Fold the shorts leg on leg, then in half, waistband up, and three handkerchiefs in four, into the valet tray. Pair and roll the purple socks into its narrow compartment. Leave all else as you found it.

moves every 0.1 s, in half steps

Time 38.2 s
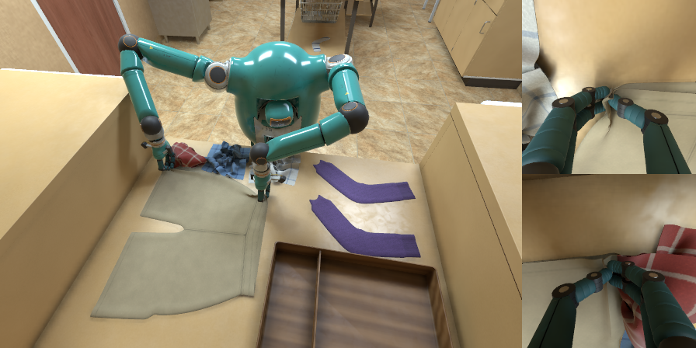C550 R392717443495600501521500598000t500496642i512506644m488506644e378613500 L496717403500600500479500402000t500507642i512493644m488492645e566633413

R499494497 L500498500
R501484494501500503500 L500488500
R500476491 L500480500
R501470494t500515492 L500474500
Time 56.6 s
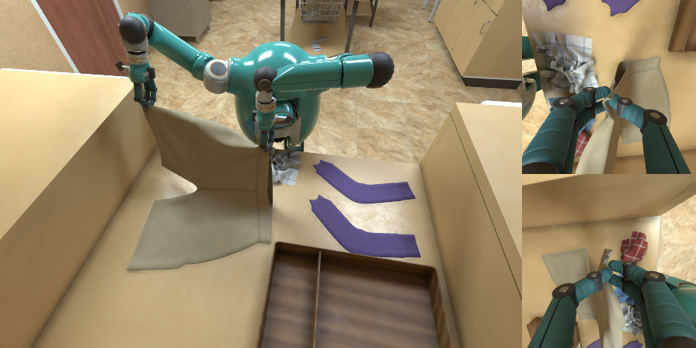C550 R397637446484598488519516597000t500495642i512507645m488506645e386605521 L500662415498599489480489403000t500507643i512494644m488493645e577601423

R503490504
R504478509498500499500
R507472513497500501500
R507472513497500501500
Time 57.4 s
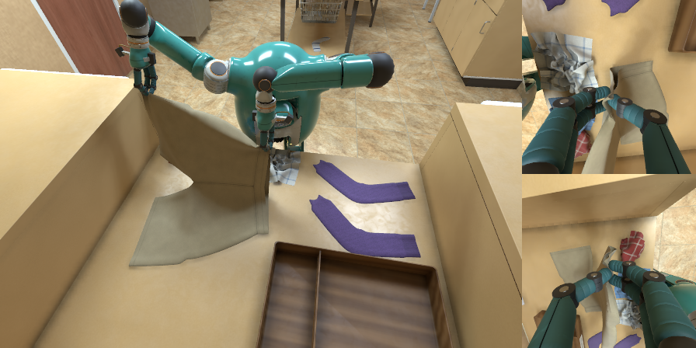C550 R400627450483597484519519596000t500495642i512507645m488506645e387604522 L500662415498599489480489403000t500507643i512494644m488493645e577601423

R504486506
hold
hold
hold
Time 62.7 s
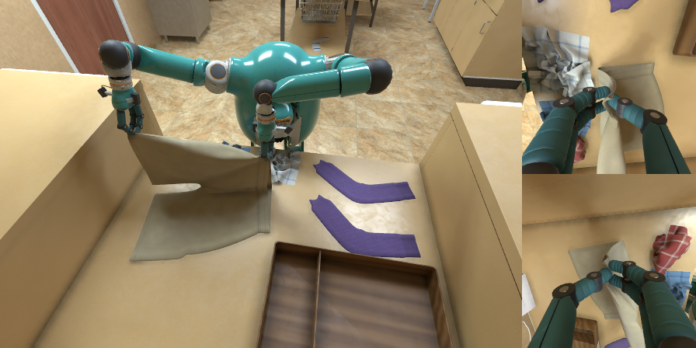C550 R393641415485597481519522596000t500495642i512507645m488506645e377615490 L500671412498599489483489402000t500507643i512494644m488493645e576604421

hold
hold
R498512481498500499500 L499506493
R498524463 L497514483499498502500
R497532453496500498500 L497520479
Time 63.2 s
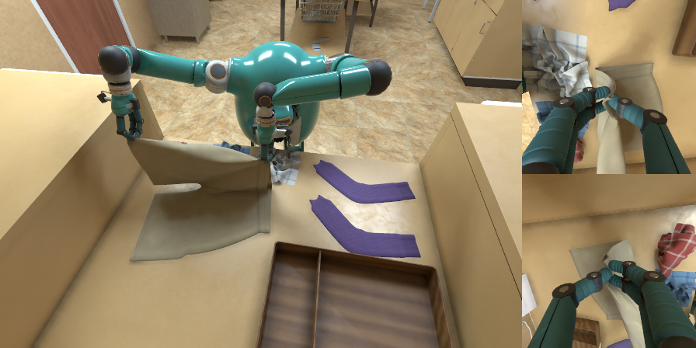C550 R393644412486597480519522596000t500495642i512507645m488506645e377618487 L500672411498599489484489402000t500507643i512494644m488493645e576605421

R496534451 L496518478499498502500
R496534451496500500500 L496518478499498502500
R496534451496498500500 L497518479499498502500
R495532453 L498518481
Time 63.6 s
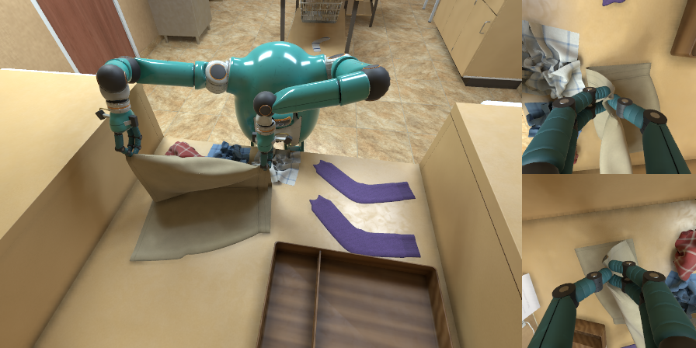C550 R392652400487597478519525595000t500495642i512507645m488506645e377623479 L499677405497599489485488402000t500507643i512494644m488493645e575608419

R497528458497500501500 L497514483497498501500
R499516475 L498508490
L499502497500498500500
R500498500498500499500 L500500500
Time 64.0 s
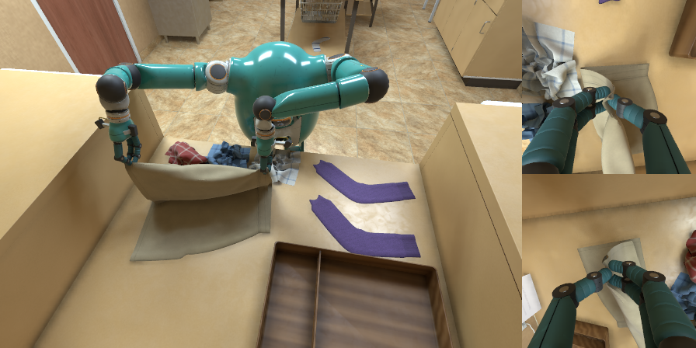C550 R391655395486596477519526595000t500495642i512507645m488506645e377627474 L499678403497599488487488402000t500507643i512494644m488493645e575610419

hold
R500500500
hold
hold
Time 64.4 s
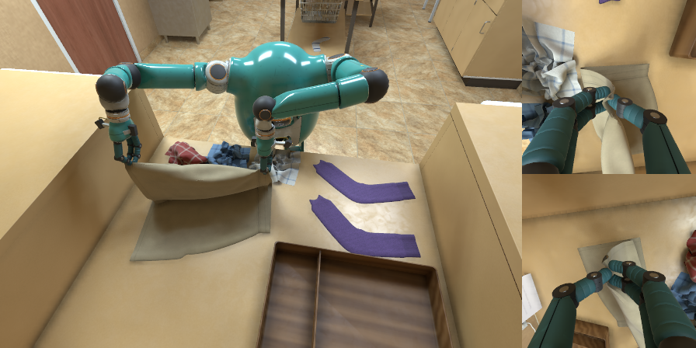C550 R391655395487596477519526595000t500495642i512507645m488506645e377627475 L499678403497599488487488402000t500507643i512494644m488493645e575610419

Re503484508
hold
Re504476511
hold
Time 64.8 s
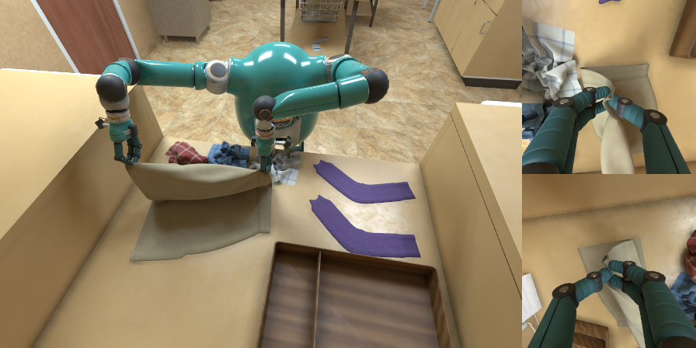C550 R391655395487596476519526595000t500495642i512507645m488506645e377623476 L499678403497599488487488402000t500507643i512494644m488493645e575610418

Re503482508
Re503484508
hold
Re503486508
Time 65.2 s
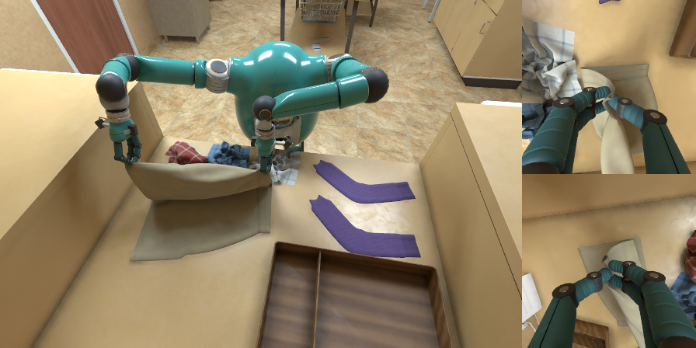C550 R391655395487596476519526595000t500495642i512507645m488506645e378620477 L499678403497599488487488402000t500507643i512494644m488493645e575610419

hold
hold
hold
hold
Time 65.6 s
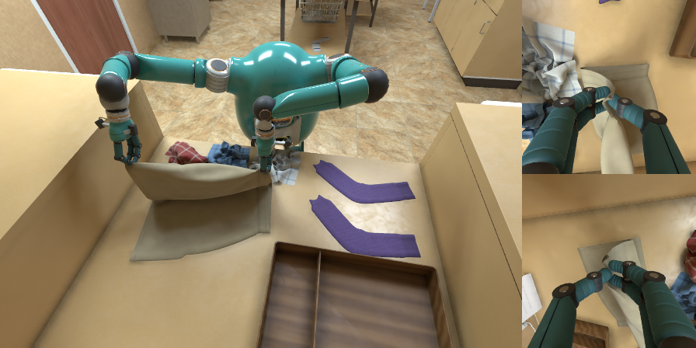C550 R391655395487596476519526595000t500495642i512507645m488506645e378619478 L499678403497599488487488402000t500507643i512494644m488493645e575610419

hold
hold
hold
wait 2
R499512488 L499506493
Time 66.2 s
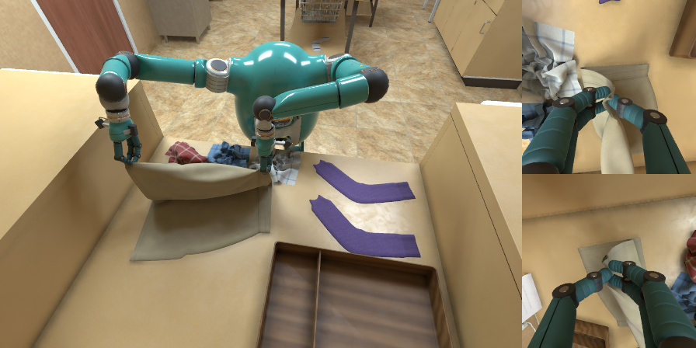C550 R391655395487596476519526595000t500495642i512507645m488506645e378619478 L499678403497599488487488402000t500507643i512494644m488493645e575610419

R497524479 L497512487
R497532471 L497516483
R497532471497500501500 L497516483
R497532470 L500518482499498502500
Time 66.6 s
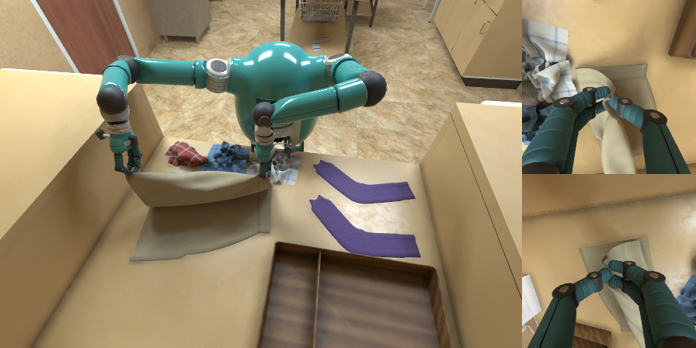C550 R391662389487596476519527595000t500495642i512507645m488506645e378620474 L498682400496599488487488402000t500507643i512494644m488493645e574612418

R497534470498500499500 L500518482
R498536468498500499500 L498518481
R497538467 L497520480
R497538467498500499500 L495520479
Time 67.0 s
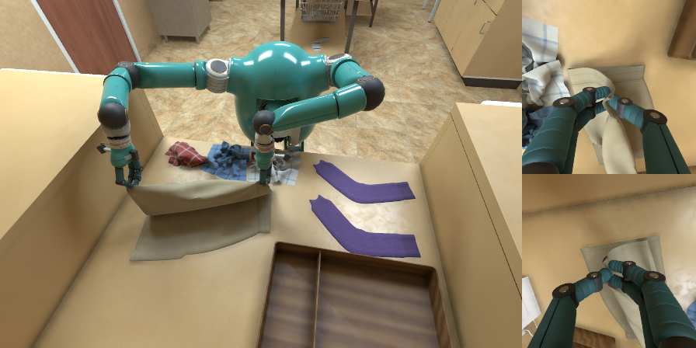C550 R390670382487596475519527594000t500495642i512507645m488506645e379624469 L498686396496599488488488402000t500507643i512494644m488493645e573615417

R498538465 L495520479
R497540467498500499500 L497522480501498503500
R498540465e508512475 L499524479
R498540465497500501500 L497522479
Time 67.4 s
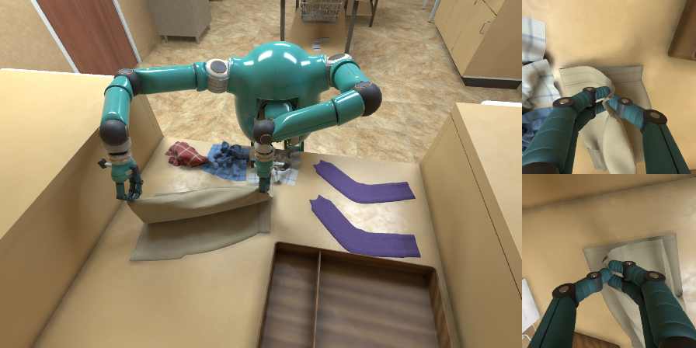C550 R390678375488596474519528594000t500495642i512507645m488506645e381627463 L497691391495599489489488401000t500507643i512494644m488493645e572619415

R499538466 L496522478497498501500
R497540470498500499500 L497522480
R496538469 L497522480500498500500
R496538469498500499500 L497522480499498502500
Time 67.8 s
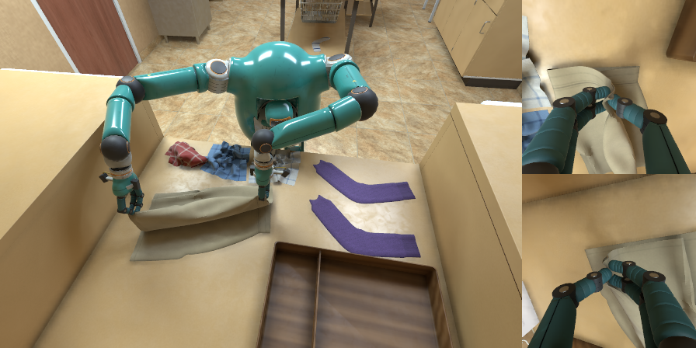C550 R389687368488596473519528594000t500495642i512507645m488506645e383631458 L496696387495599488490487401000t500507643i512494644m488493645e570622415

R498536468 L497522480499498502500
R499534470497500501500 L498520481
R498534472497500501500 L497520483499498502500
R497532474498500499500 L497520483
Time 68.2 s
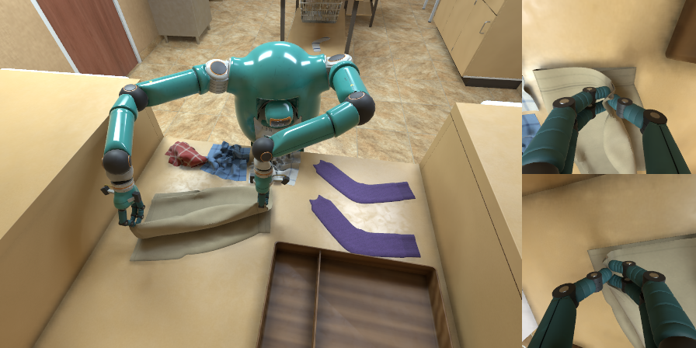C550 R389695362488595472519529594000t500495642i512507645m488506645e386635452 L495700383494599487492487401000t500507643i512494644m488493645e569626414

R498528477 L497518485
R498518486 L497510492
hold
R499498502497500501500
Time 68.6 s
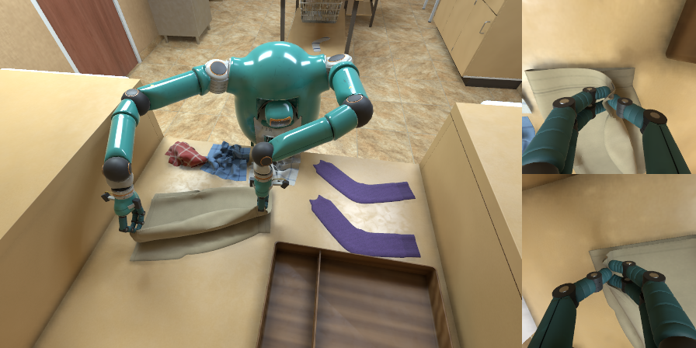C550 R388698359489595472519530594000t500495642i512507645m488506645e387638449 L495702381494599487492487401000t500507643i512494644m488493645e568628413

hold
R500500500
hold
hold
L500500500
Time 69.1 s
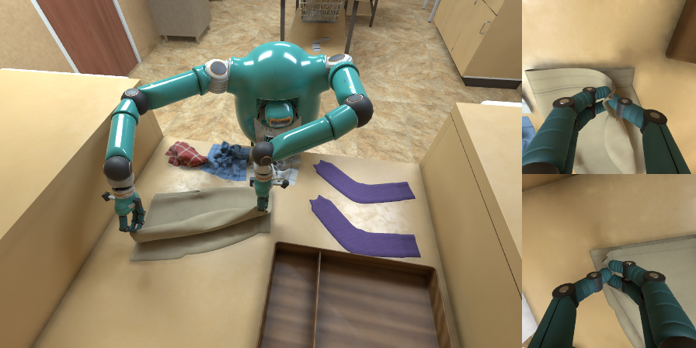C550 R388698359488595471519531593000t500495642i512507645m488506645e387638450 L495702381494599487492487401000t500507643i512494644m488493645e568627414

R498502499 L499502497
R498512490 L499510493
R499524484 L500518487
R499530479 L502522483
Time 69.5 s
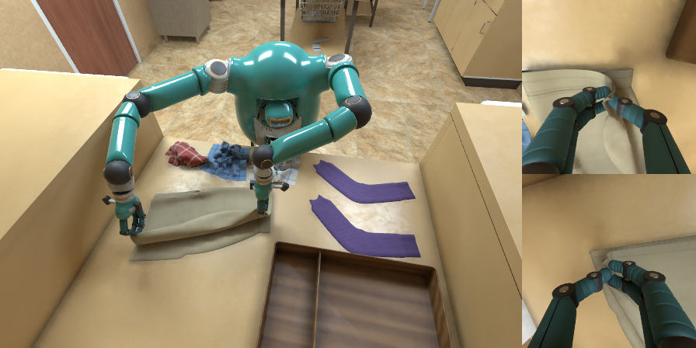C550 R388701357489595471519530593000t500495642i512507645m488506645e388639448 L495704379494599487492487401000t500507643i512494644m488493645e567629413

R498530477 L502522483
R498532477 L501522485
R498532477497500501500 L499524484
R498532477 L500524482
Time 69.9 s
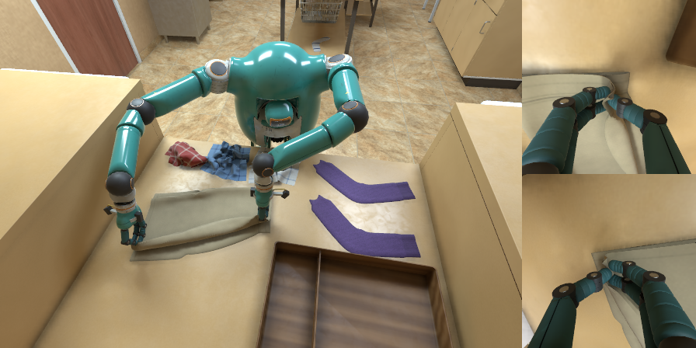C550 R388708352488595470519531593000t500495642i512507645m488506645e392644444 L495709376494599487491487401000t500507643i512494644m488493645e565633413

R499532479 L502522483
R498530481 L501520485
R497524483e517508484 L500516487
L499510493
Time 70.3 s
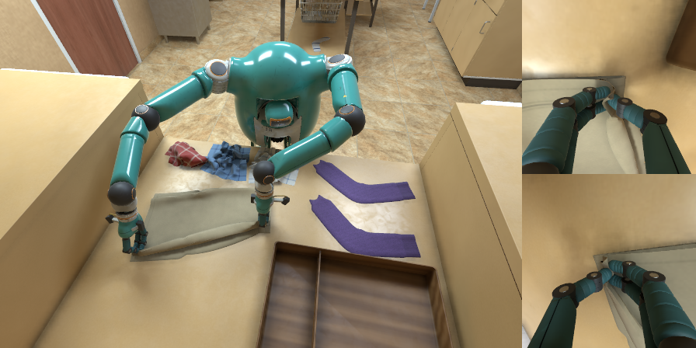C550 R387714348488595471518531593000t500495642i512507645m488506645e395647439 L495713373493599487492487401000t500507643i512494644m488493645e564636413

R500502496
R500500500
hold
hold
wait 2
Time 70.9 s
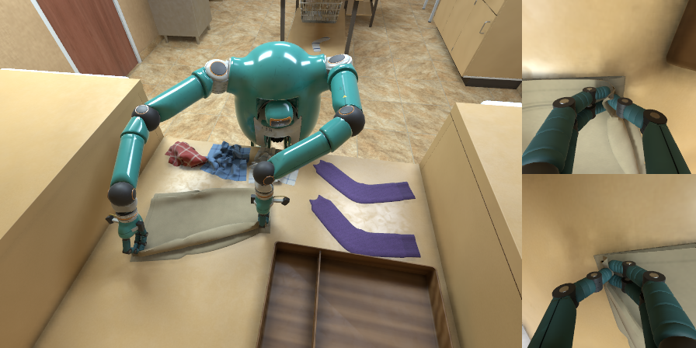C550 R388714348488595470518531593000t500495642i512507645m488506645e396647439 L495713373493599487492487401000t500507643i512494644m488493645e564636413

R500498491t500515492m500486494 L499498493m500513494
R499498484497500501500t500509495i500492496m500492496 L499498484t500491495i500507497m500508496
R499498479495500502500t500491501i500507500m500508500 L499498479t500508501i500492501m500493500
R497496479494500504500t500490503i500506501m500507501 L500498478t500509502i500492502m500493501
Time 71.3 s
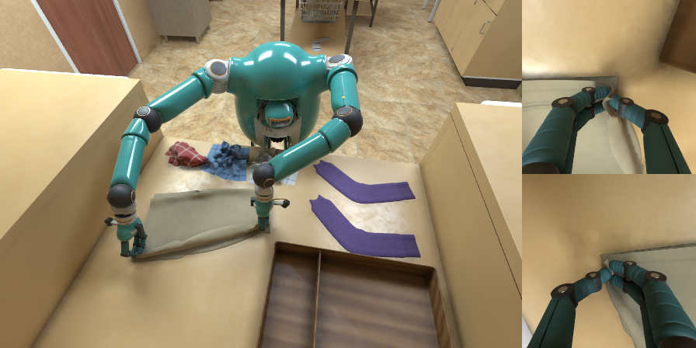C550 R387713345488594469518533593000t500494642i512508645m488507645e398648437 L495713370493599487491487401000t500508643i512492645m488492645e562637413

R499494475492500503500t500480504i500516502m500517502 L499494475t500519503i500482502m500483502
R500496473491500504500t500491503i500508502m500508502 L498494472t500509502i500492502m500492502
R499496475491500504500t500488501i500512501m500512501 L497496471t500512501i500488501m500488501
R499496479491500504500t500497500i500503500m500503500 L497496474t500503500i500496500m500496500
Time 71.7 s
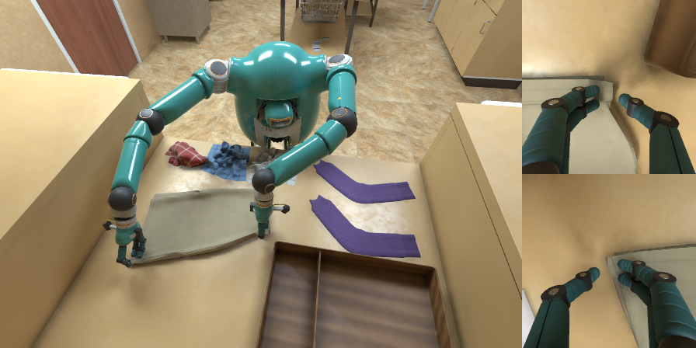C550 R387712339485591462517540590028t500477646i512522647m488522647e400648435 L495712363493599487492487401030t500524646i512477647m488477647e559639413

R500492487492500503500t500490500i500510500m500510500 L498492486t500509500i500491500m500491500
R500490496 L498488495
R498486499497500501500 L499484497
R499482502 L500482500
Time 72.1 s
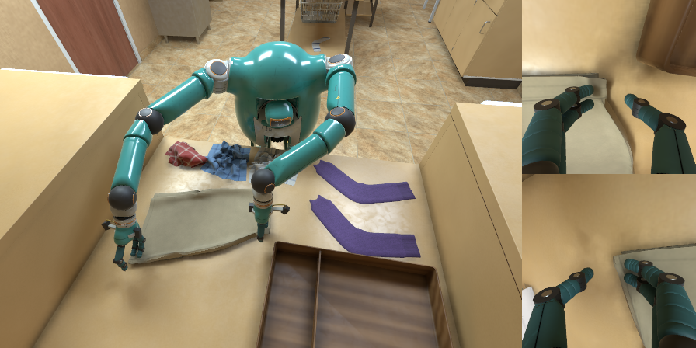C550 R387710338484590459516543589044t500469646i512530647m488530647e400648435 L494709362493599487492487401044t500531646i512470647m488470647e557638414

R500480504 L500478500
R502476505 L497474501
R503474508 L497472501
R504472511 L497472501
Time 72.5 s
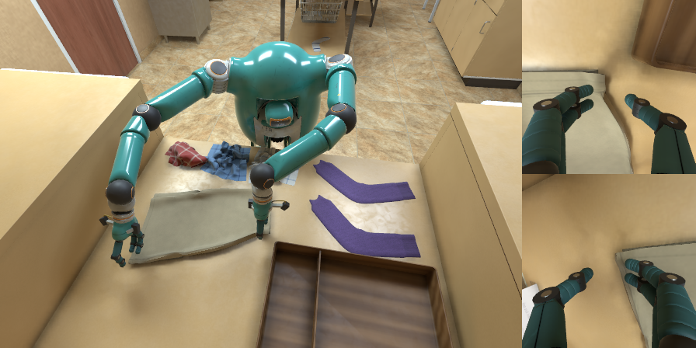C550 R387704339484590459517543589045t500468646i512530647m488530647e398645437 L494704362493599487492486401044t500532646i512470647m488470647e557635414

R503472513 L496472503
R502474514 L495474502
R502486510 L497484501
hold
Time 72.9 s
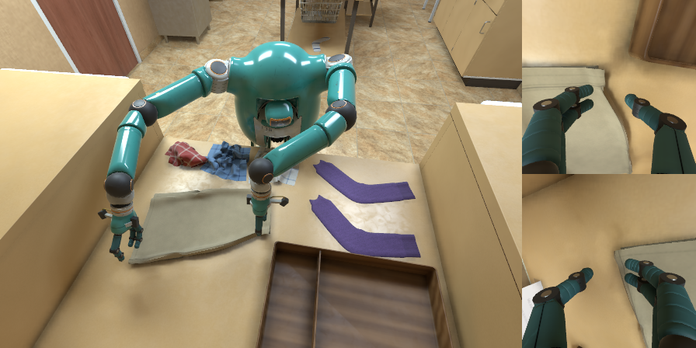C550 R388700342484590459517543589045t500468646i512530647m488530647e395642440 L493699363493599487492486401044t500532646i512470647m488470647e557632414

L500500500
R501500498
R503496504501502498500 L500498500
R521484524503510495500 L502494501501510498500
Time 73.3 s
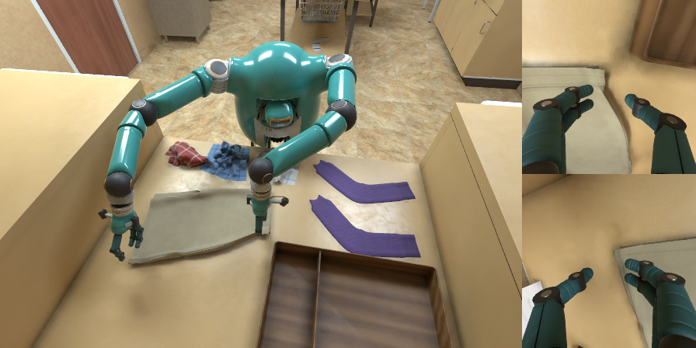C550 R388700342484590460518542589045t500468646i512530647m488530647e395642440 L493699362493599487491487401044t500532646i512470647m488470647e557632414

R542472546504518493500 L504490502501520498500
R555464559506522492500e476464530 L505488503501524498500
R560466564508524488500 L507490504501526498500
R564468564509526487500 L505490503501528498500
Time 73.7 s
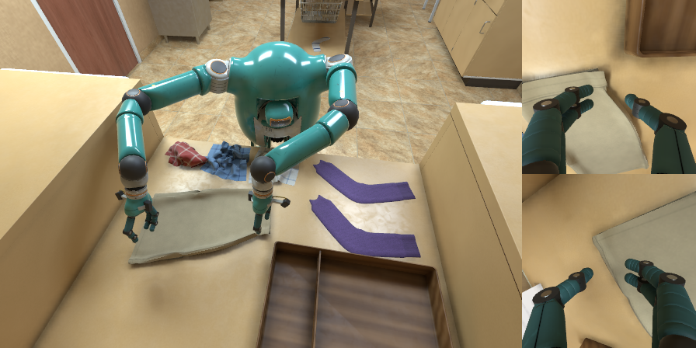C550 R399693353484592465533538586045t500468646i512530647m488530647e390636446 L494697363493599489475487404044t500532646i512470647m488470647e558632414

R567470563509528487500 L505490503501530498500
R570472565509528487500 L504492504501530498500
R575476565509528487500m500501500 L504494504503530499500i500499500m500499500
R577478564509530487500 L504494504503532499500
